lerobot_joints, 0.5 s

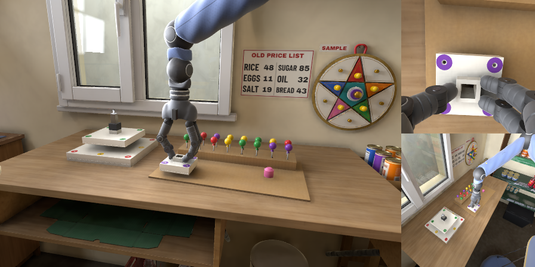R joints 108 48 -124 119 -66 1 -108, 642 -293 915, -1 1 -100, -8 -100 0, 28, tips 0 -26 175, 15 25 177, -15 25 177. Torso joints 741. Base. Camera -104 -498 1196, 95 18 -26, 19 -98 2
{"j1.pos": 107.9, "j2.pos": 48.4, "j3.pos": -124.3, "j4.pos": 119.4, "j5.pos": -66.4, "j6.pos": 0.7, "j7.pos": -107.7, "grip.pos": 19, "thumb_x.pos": 0.0, "thumb_y.pos": -25.6, "thumb_z.pos": 175.4, "index_x.pos": 15.2, "index_y.pos": 25.2, "index_z.pos": 177.1, "middle_x.pos": -15.2, "middle_y.pos": 25.2, "middle_z.pos": 177.4, "t1.pos": 740.6, "forward.pos": 0.0, "left.pos": 0.0, "turn_left.pos": 0.0}

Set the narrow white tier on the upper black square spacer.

{"j1.pos": 113.0, "j2.pos": 42.1, "j3.pos": -120.2, "j4.pos": 118.1, "j5.pos": -69.9, "j6.pos": 8.5, "j7.pos": -103.4, "grip.pos": 9, "thumb_x.pos": 0.0, "thumb_y.pos": -7.8, "thumb_z.pos": 168.6, "index_x.pos": 15.2, "index_y.pos": 10.5, "index_z.pos": 172.9, "middle_x.pos": -15.2, "middle_y.pos": 10.7, "middle_z.pos": 173.2, "t1.pos": 740.4, "forward.pos": 0.0, "left.pos": 0.1, "turn_left.pos": 0.0}
